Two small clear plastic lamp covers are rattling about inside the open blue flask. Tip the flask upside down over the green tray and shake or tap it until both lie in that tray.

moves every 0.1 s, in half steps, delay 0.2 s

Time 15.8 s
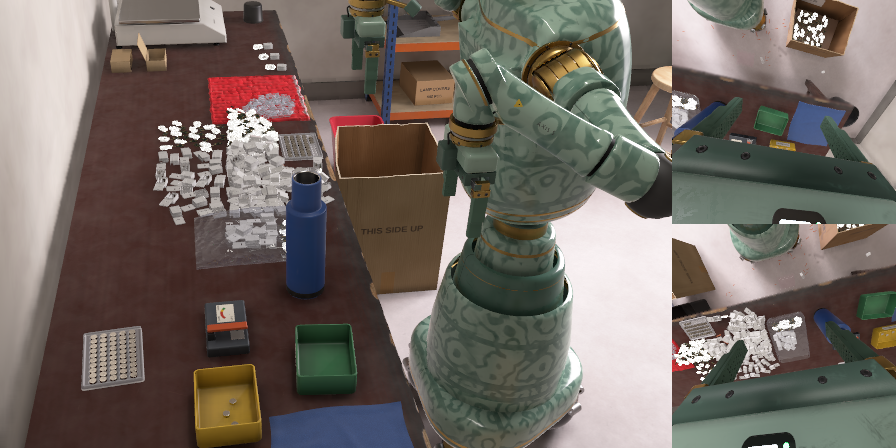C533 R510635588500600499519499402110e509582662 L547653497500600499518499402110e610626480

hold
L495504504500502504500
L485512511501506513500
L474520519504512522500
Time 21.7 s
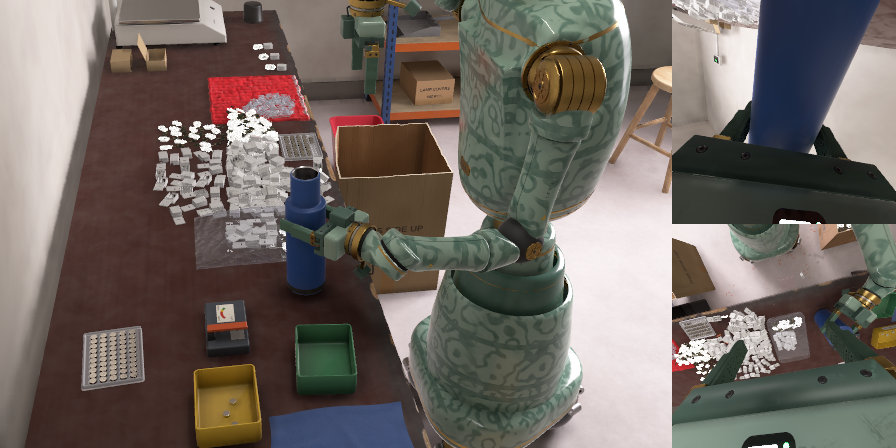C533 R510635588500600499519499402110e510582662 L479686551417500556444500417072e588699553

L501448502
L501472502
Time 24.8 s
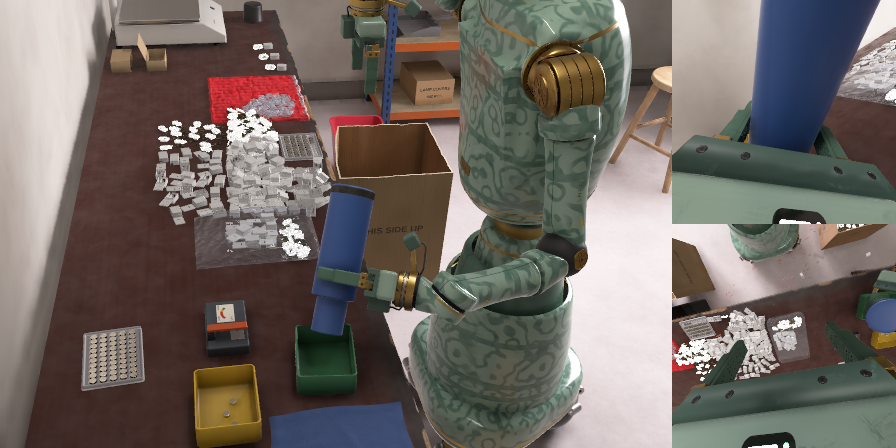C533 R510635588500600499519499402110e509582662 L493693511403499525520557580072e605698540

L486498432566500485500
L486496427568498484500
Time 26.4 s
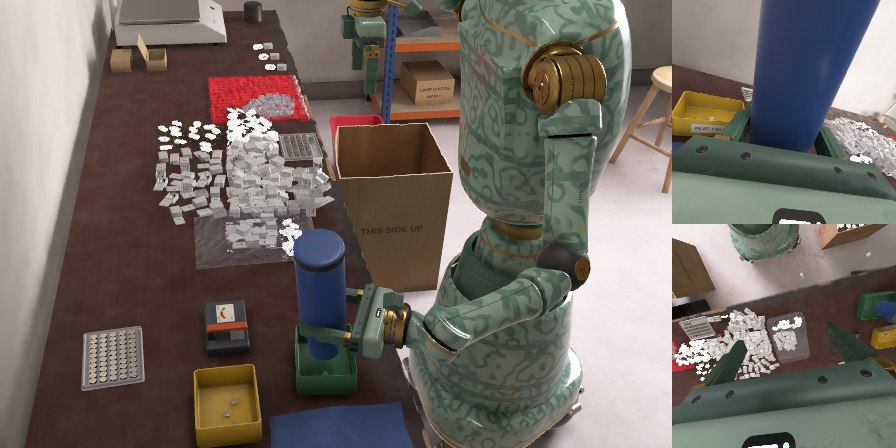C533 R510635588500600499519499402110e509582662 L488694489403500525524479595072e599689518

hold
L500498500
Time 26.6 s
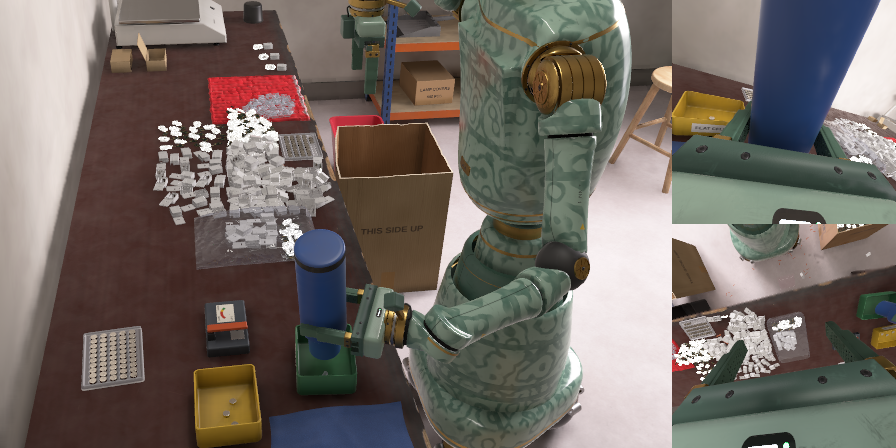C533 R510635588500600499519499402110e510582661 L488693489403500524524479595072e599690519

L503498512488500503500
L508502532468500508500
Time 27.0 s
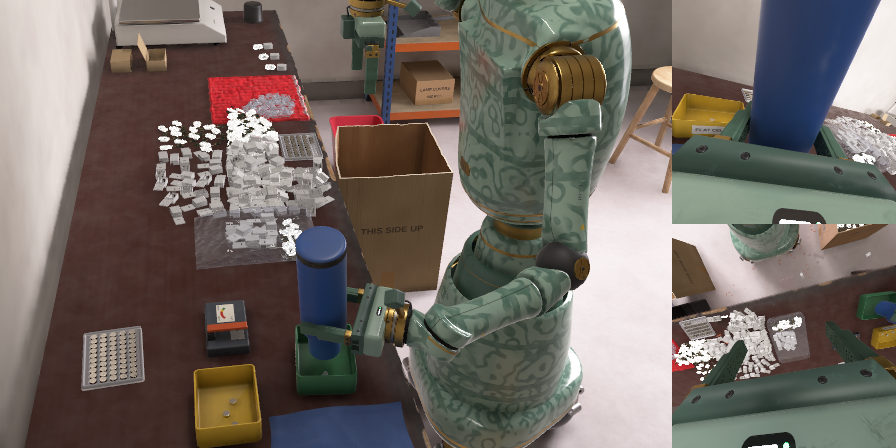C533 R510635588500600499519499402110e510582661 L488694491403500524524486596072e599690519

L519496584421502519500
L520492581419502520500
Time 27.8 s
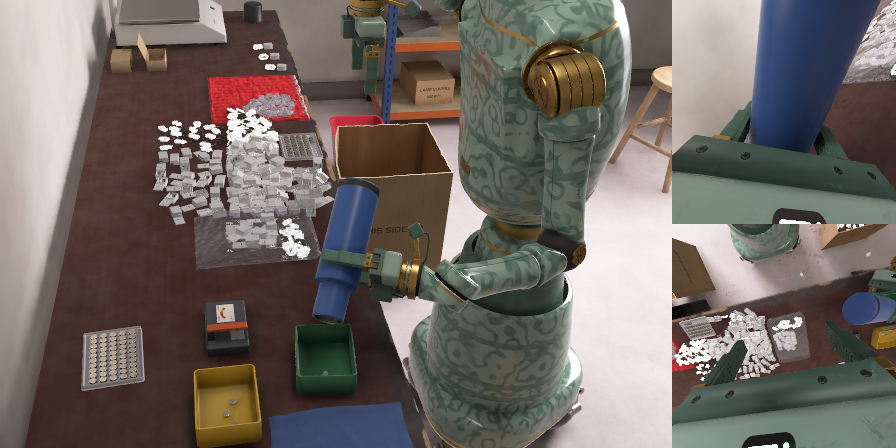C533 R510635588500600499519499402110e510582661 L495690518403500524512587547072e606699545

L500480515419502520500e492504515
L496474515419504520500e485502507
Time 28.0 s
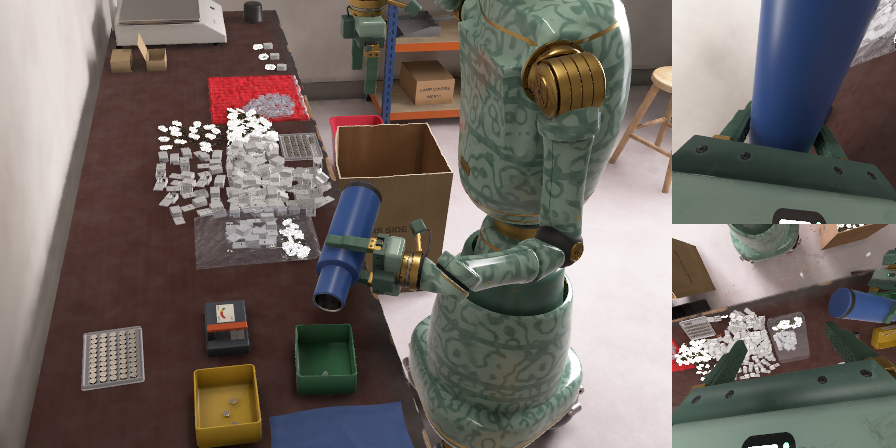C533 R510635588500600499519499402110e510582661 L496688520403500524504598518072e606699549

L490466520420506522500e481502502
L482456533422510521500e476502496
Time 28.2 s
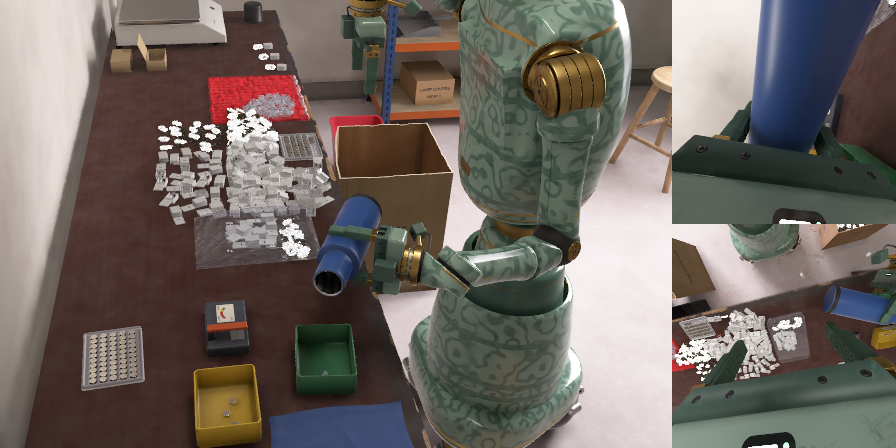C533 R510635588500600499519499402110e509582661 L496686522403500525497599487072e605699551

L475450545421514524500e469500490
L469450556424518527500e465498486
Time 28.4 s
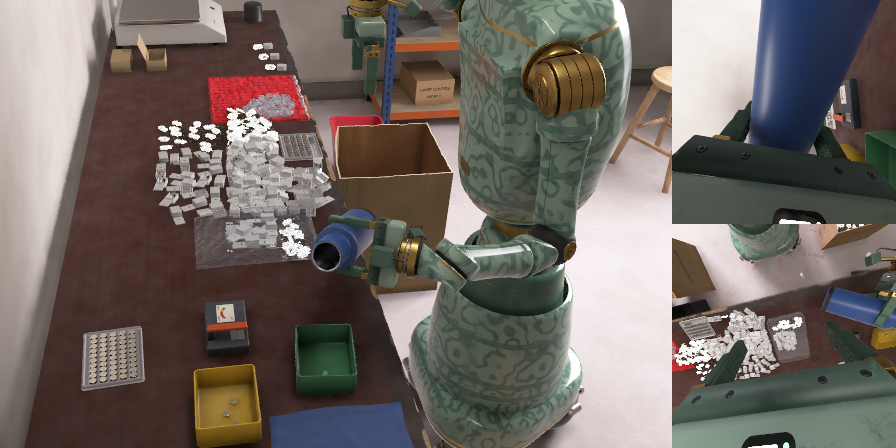C533 R510635588500600499519499402110e510582662 L494682524404500528488590458072e603700551

L463458568428522529500e458498486
L457470578428526531500e451498490
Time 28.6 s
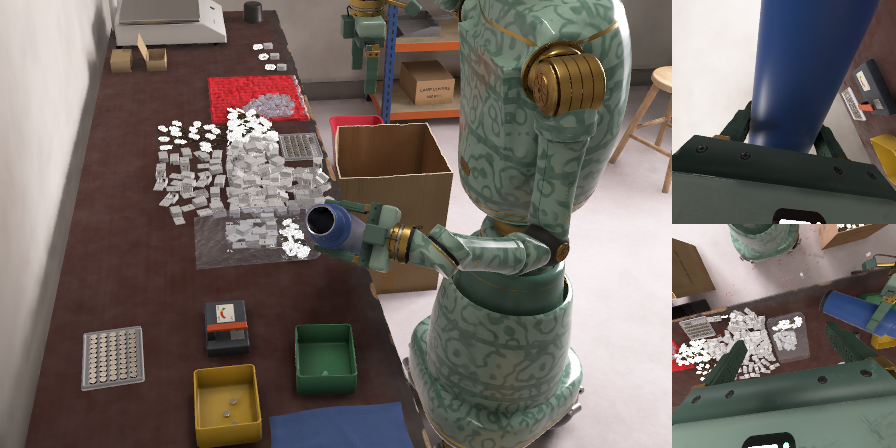C533 R510635588500600499519499402110e510582662 L491677529406500533477571434072e600700550

L457484578433526531500e449496495
L462496571442524531500e454496501
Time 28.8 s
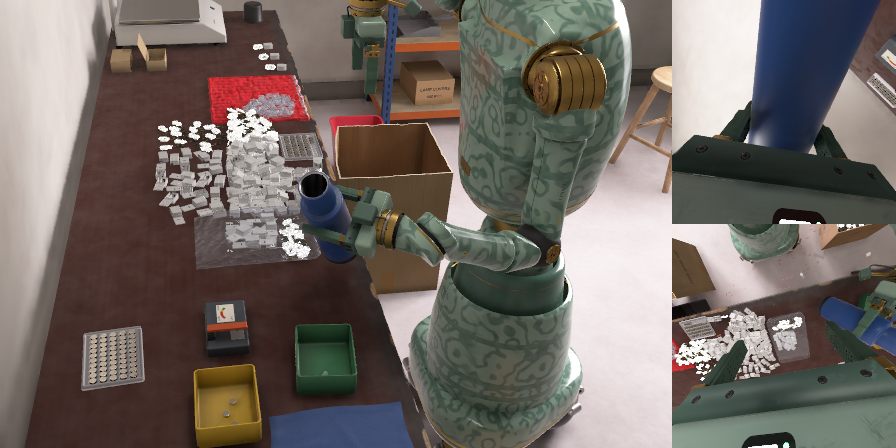C533 R510635588500600499519499402110e510582662 L487673537409499542463548420072e595700549

L474514552456518525500
L487538528472510515500
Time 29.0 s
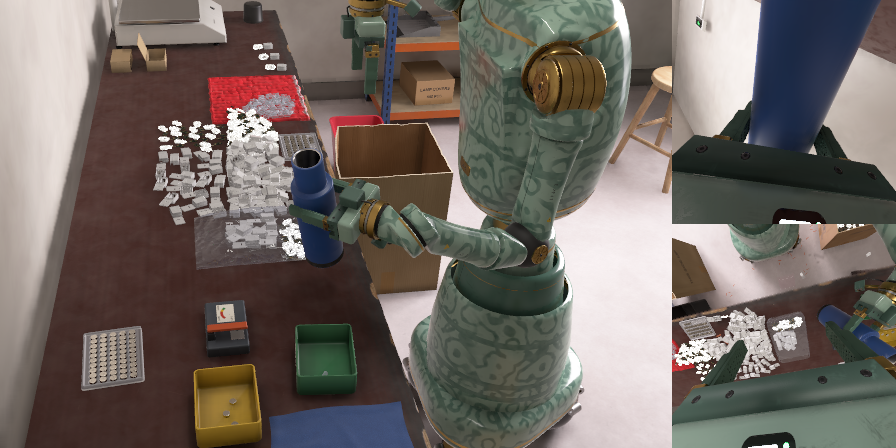C533 R510635588500600499519499402110e510582661 L482672546414500551451521416072e590699549

L498554510488502508500
L501556502496500502500
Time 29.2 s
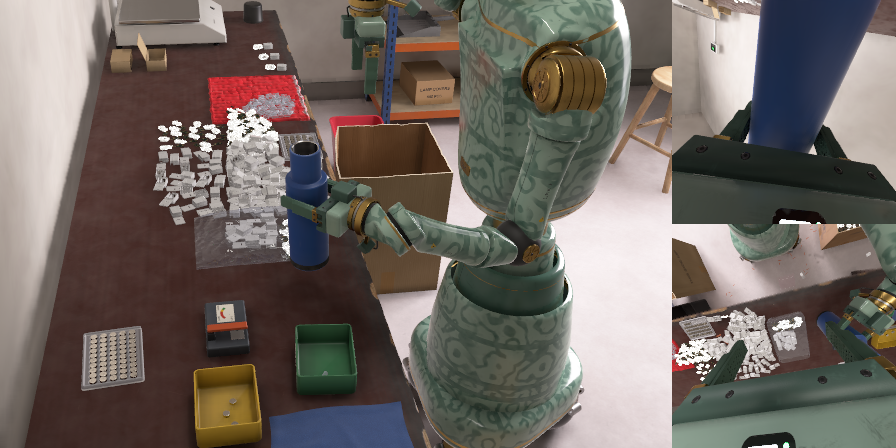C533 R510635588500600499519499402110e510582661 L479674550417500556444504417072e586699549

L500550500
L502538499e501500513
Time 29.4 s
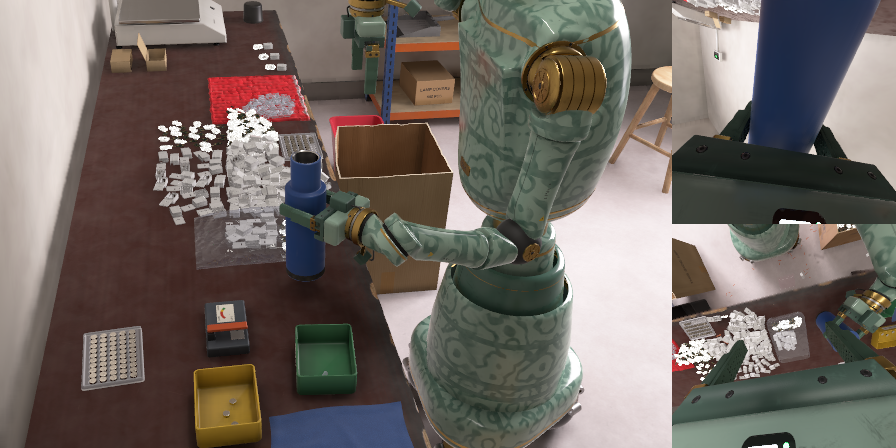C533 R510635588500600499519499402110e510582661 L479681551417499556444500417072e587699551

L502528499
L502520499
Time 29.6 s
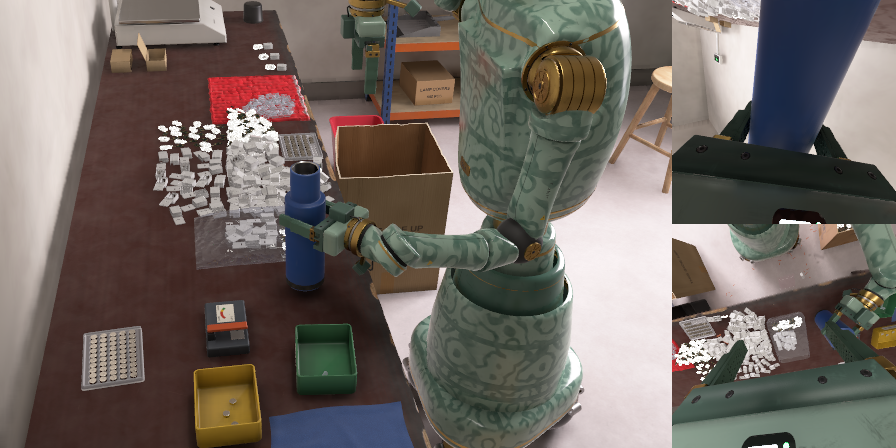C533 R510635588500600499519499402110e510582662 L479686551417500556444500417072e587699552

L501512502
hold
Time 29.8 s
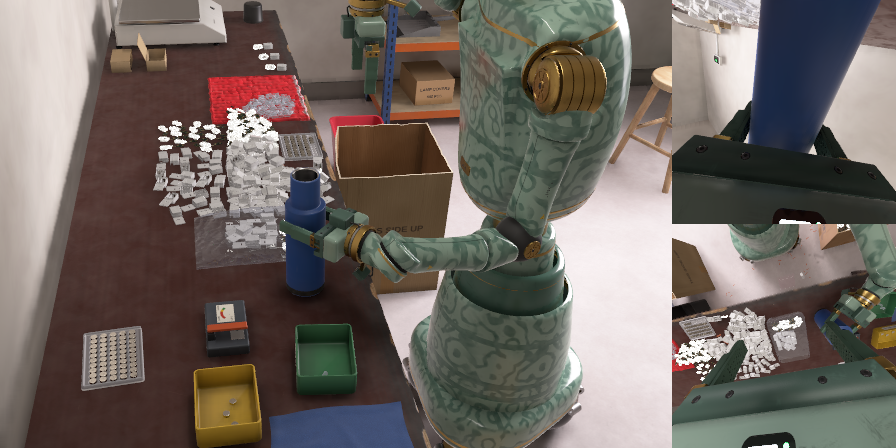C533 R510635588500600499519499402110e510582662 L479689551417500556444500417072e587699554

hold
hold
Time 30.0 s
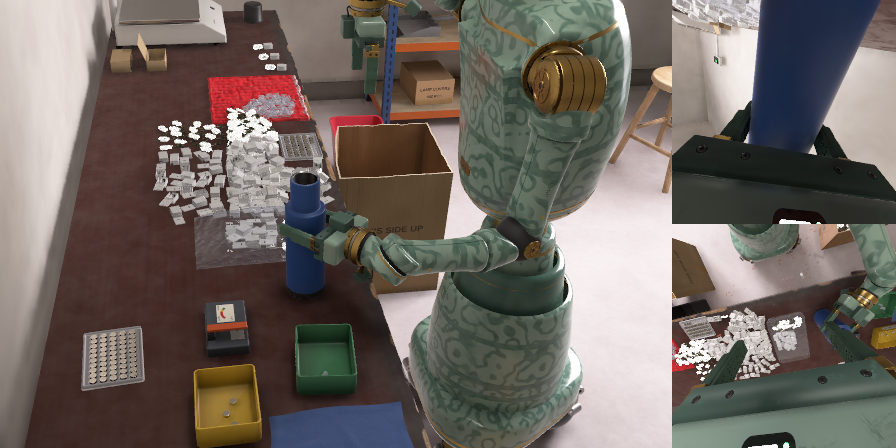C533 R510635588500600499519499402110e509582662 L479690551417500556444500417072e588699554

L502500499500500500538
hold
hold
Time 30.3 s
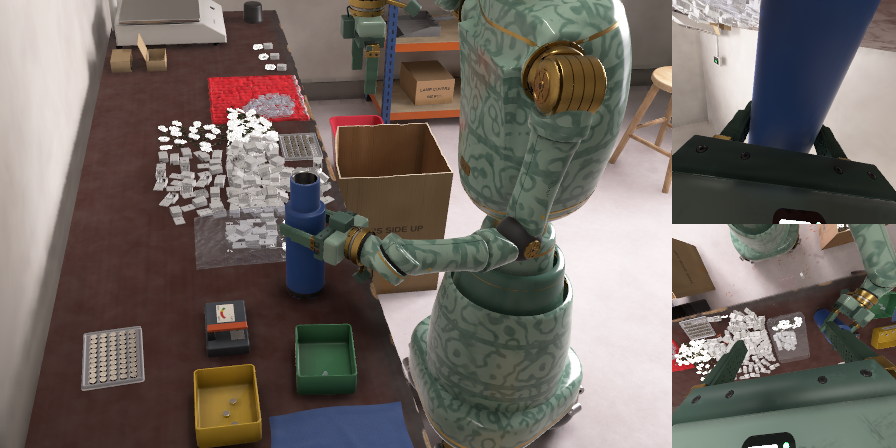C533 R510635588500600499519499402110e510582662 L479690551417500556444500417072e588699554

hold
L511498495
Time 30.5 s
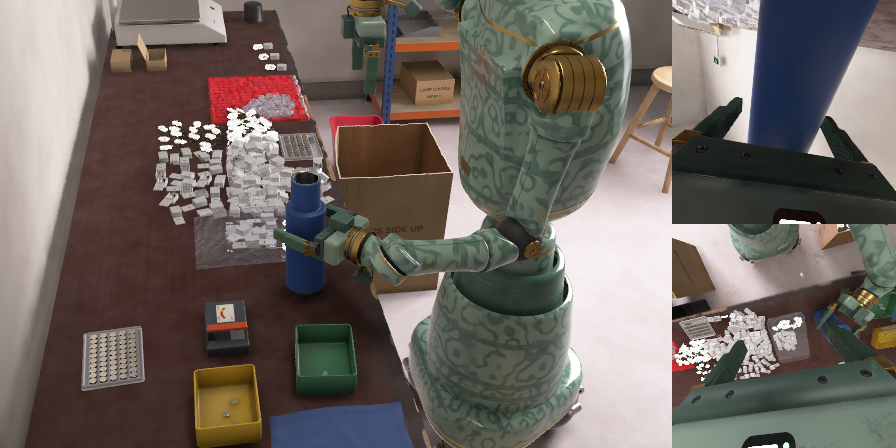C533 R510635588500600499519499402110e510582662 L479690551417500556444500417110e588699554

L527496483
L545492473
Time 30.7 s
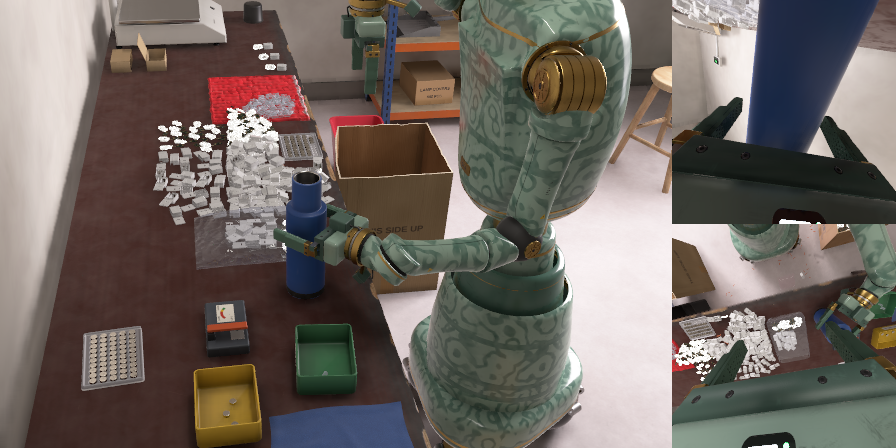C533 R510635588500600499519499402110e510582662 L479690551417500556444500417110e588699554

L559486461
L566478458
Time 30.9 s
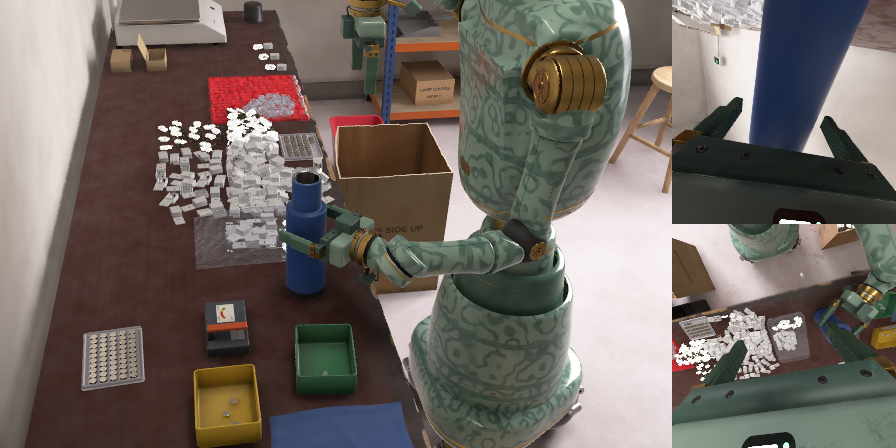C533 R510635588500600499519499402110e510582662 L483689549417500556444500417110e590699553

L566470458
L557468462e542494472
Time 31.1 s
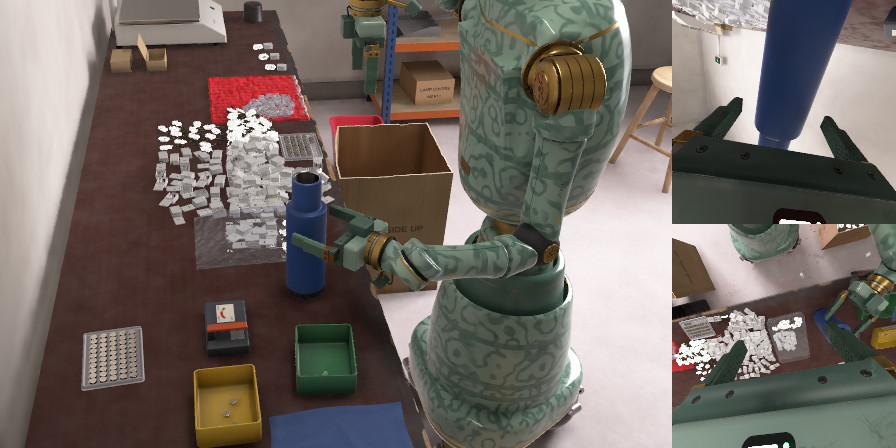C533 R510635588500600499519499402110e509582662 L490688544417501556444500417110e595700550

L547468469501502502500e532494479
L533476480
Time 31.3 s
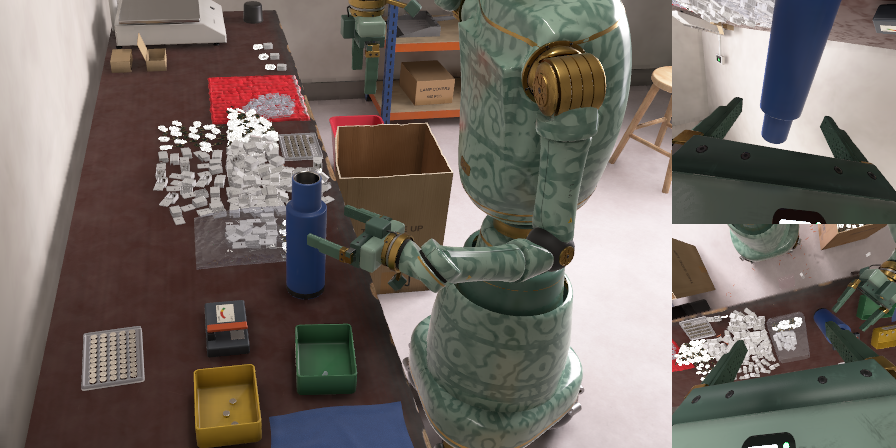C533 R510635588500600499519499402110e509582662 L497685539417501556444500417110e601699546

hold
hold
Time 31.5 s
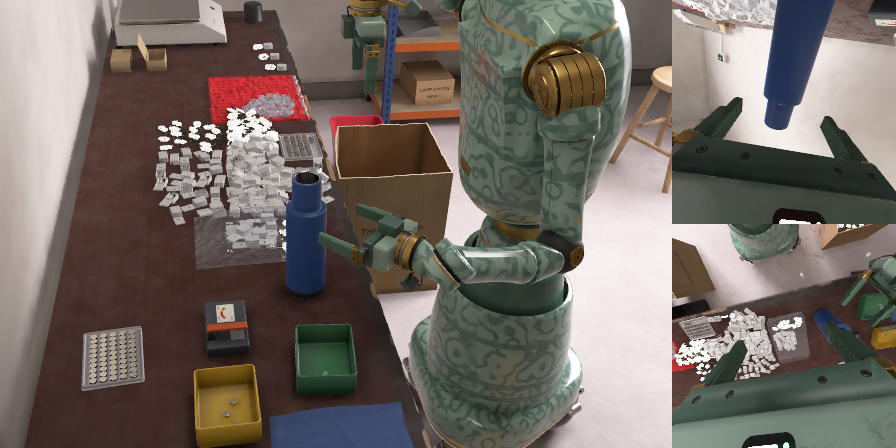C533 R510635588500600499519499402110e509582662 L501682536417500556444500417110e605698544

hold
hold
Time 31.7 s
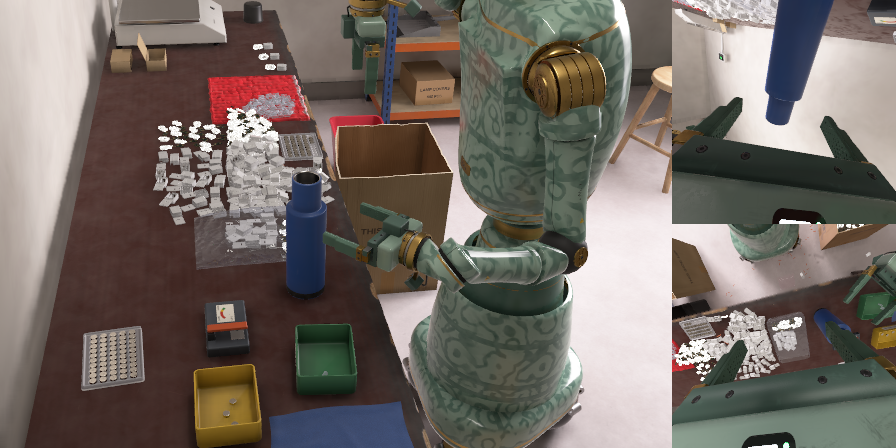C533 R510635588500600499519499402110e509582662 L502681536417500556444500417110e606698543

hold
hold
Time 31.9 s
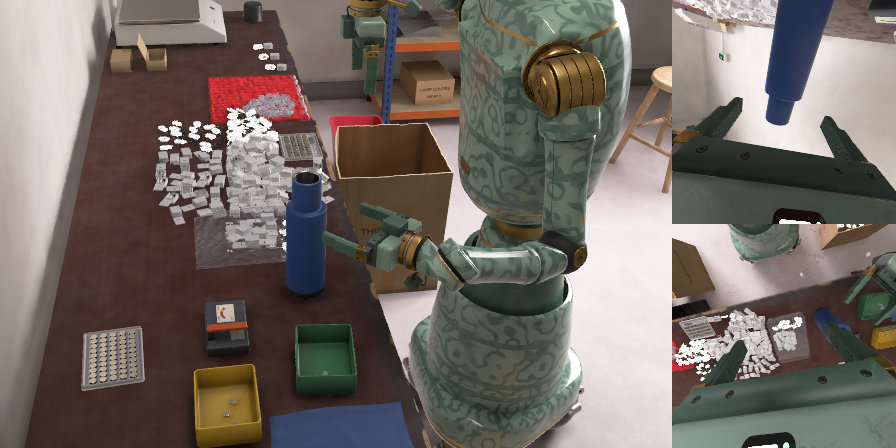C533 R510635588500600499519499402110e509582662 L502681536417500556444500417110e606698543

hold
hold
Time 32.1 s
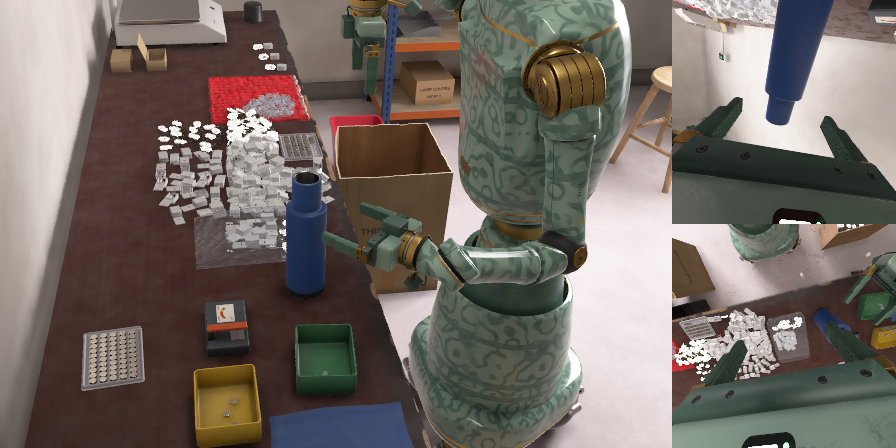C533 R510635588500600499519499402110e510582662 L502681536417500556444500417110e606698543

hold
hold
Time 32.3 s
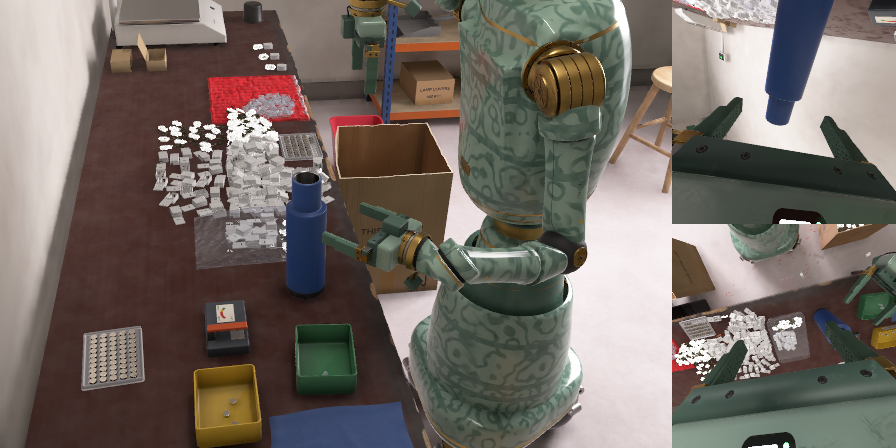C533 R510635588500600499519499402110e510582662 L502681536417500556444500417110e606698543

hold
hold
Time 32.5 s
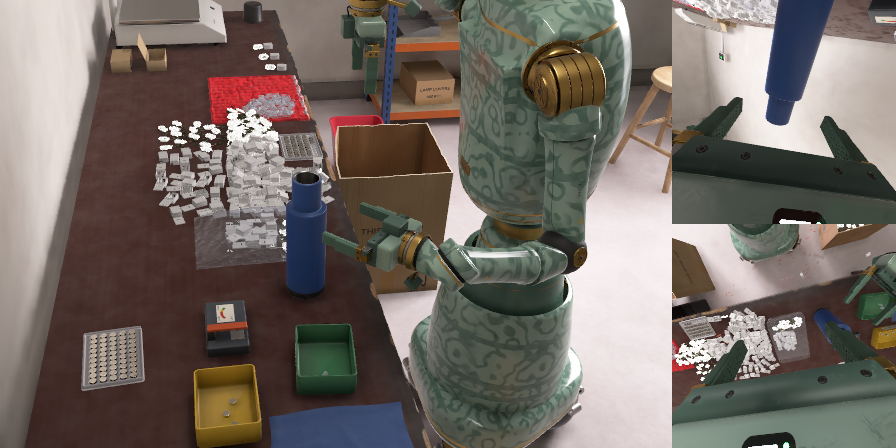C533 R510635588500600499519499402110e510582662 L502681536417500556444500417110e606698543

done
